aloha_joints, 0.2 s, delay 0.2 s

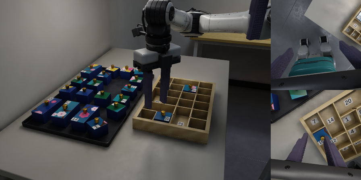R joints 50 70 -38 119 86 -107 122, 376 -352 106, 0 1 -100, -99 -16 0, 44. L joints 137 4 -88 84 -43 98 -95, 300 -53 362, 0 0 -100, 0 -100 0, 128. Torso joints 362. Base. Camera 670 203 484, -33 -81 -48, -92 38 -1
[2.393, 0.061, -1.539, 1.470, -0.756, 1.709, -1.656, 1.00, 0.872, 1.230, -0.665, 2.068, 1.492, -1.873, 2.135, 0.35, 0.362, 0.000, 0.000, 0.000]

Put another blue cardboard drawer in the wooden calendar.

[2.392, 0.062, -1.539, 1.470, -0.757, 1.709, -1.657, 1.00, 1.177, 1.045, -0.939, 1.642, 1.394, -1.867, 1.918, 0.35, 0.362, 0.000, 0.000, 0.000]
